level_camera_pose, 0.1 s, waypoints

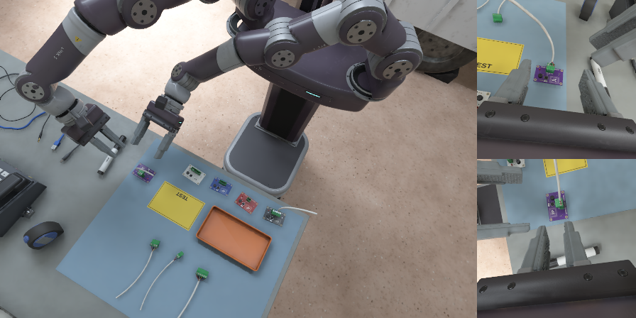R -282 670 303, 48 84 -27, -50 1 -86, 24. L -203 687 317, -47 44 -77, -86 -1 51, 69. Camera 768, 7 92 39, 100 -8 0
R430668326548584473450501414024 L449672329453544423414499551069

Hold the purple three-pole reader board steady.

R430670326548584474449502414024 L449675329454544423414500552069
